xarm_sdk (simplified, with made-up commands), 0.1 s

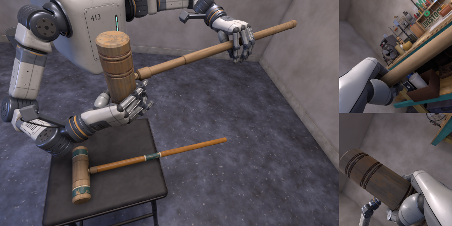R 393 -138 967, -28 90 33, 95 21 23, 34, tips 15 27 123, 21 94 127, 4 59 125, -12 74 122, -28 103 103. L 530 161 987, 65 -15 -75, -69 29 -66, 0, tips 13 -48 121, 22 -46 124, 3 -51 124, -12 -56 120, -27 -57 109. Camera 671 -355 1245, -38 56 -73, 75 66 12
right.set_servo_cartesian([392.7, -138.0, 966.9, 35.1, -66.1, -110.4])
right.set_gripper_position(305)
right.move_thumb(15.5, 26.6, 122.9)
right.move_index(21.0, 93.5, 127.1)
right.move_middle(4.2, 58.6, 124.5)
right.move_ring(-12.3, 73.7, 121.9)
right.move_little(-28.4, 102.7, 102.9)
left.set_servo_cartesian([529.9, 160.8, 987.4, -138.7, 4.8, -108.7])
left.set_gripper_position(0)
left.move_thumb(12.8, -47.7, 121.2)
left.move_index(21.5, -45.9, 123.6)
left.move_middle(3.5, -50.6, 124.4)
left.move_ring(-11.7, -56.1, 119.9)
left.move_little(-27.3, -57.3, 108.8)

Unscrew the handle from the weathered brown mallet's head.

right.set_servo_cartesian([392.4, -137.2, 967.7, 35.5, -66.4, -110.5])
right.set_gripper_position(170)
right.move_thumb(18.1, 44.7, 118.7)
right.move_index(21.6, 87.9, 127.9)
right.move_middle(4.8, 49.3, 120.7)
right.move_ring(-12.2, 73.8, 121.9)
left.set_servo_cartesian([533.5, 159.2, 990.3, -129.6, 5.2, -108.4])
left.move_thumb(22.0, -64.1, 113.6)
left.move_index(18.6, -30.6, 115.1)
left.move_middle(4.4, -44.6, 121.1)
left.move_ring(-11.8, -56.2, 119.8)
left.move_little(-27.2, -57.0, 108.5)
